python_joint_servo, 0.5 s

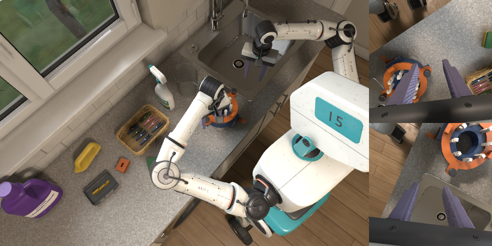R joints 117 33 -89 94 114 -103 124, 433 -137 234, 0 1 -100, 87 50 1, 50. L joints 119 38 -86 106 -62 103 -120, 381 144 234, 1 0 -100, 21 98 0, 50. Torso joints 376. Base. Camera 39 439 1211, 37 -20 -91, -60 -79 -8
right.servo_j([2.046, 0.571, -1.552, 1.640, 1.998, -1.803, 2.173])
right.gripper.move(0.050)
left.servo_j([2.070, 0.658, -1.503, 1.851, -1.085, 1.806, -2.089])
left.gripper.move(0.050)
torso.move(0.376)
base.move(0.000, 0.000, 0.000)

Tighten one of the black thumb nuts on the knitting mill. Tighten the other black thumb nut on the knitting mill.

right.servo_j([2.052, 0.587, -1.543, 1.655, 2.004, -1.818, 2.150])
left.servo_j([2.078, 0.675, -1.496, 1.864, -1.065, 1.813, -2.059])
